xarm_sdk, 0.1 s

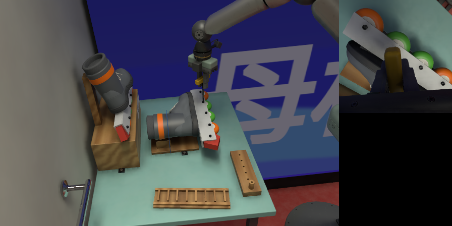R 577 -257 200, 0 0 -100, -67 75 0, 17. Base. Camera 750 792 833, -2 -81 -58, -99 8 -7
arm.set_servo_cartesian([576.8, -257.0, 200.0, 180.0, -0.2, -138.2])
arm.set_gripper_position(130)
base.move(0.0, 0.0, 0.0)

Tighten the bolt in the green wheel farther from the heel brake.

arm.set_servo_cartesian([576.5, -261.0, 214.6, 180.0, -0.2, -135.5])
arm.set_gripper_position(0)
base.move(0.1, 0.0, 0.0)
